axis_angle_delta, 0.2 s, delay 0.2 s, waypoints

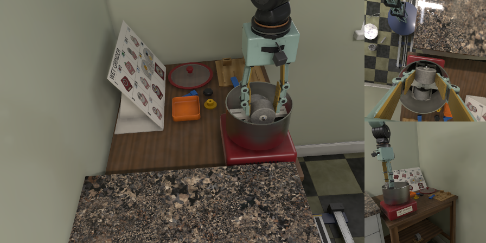R 590 412 243, 1 0 -100, 0 100 0, 71. Camera -89 592 850, 72 6 -69, -1 -100 -10

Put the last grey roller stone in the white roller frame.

position: 0.0 0.0 -1.0; rotation: -0.06 -0.02 -1.00 0.6; gripper: 5.8
